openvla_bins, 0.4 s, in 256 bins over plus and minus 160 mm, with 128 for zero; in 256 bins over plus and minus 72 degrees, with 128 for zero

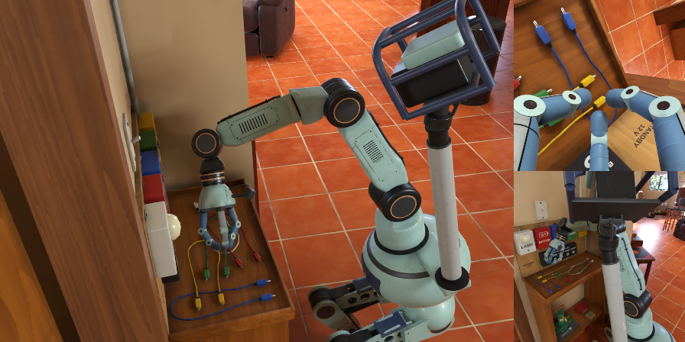R -83 182 1226, 15 99 -1, -72 11 -69, 17, tips 0 -18 145, 14 8 144, -14 8 144. Base. Camera 966, -5 -83 -55

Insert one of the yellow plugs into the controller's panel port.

123 198 139 129 134 128 46 128 123 130 135 132 131 121 132 131 128 128 128
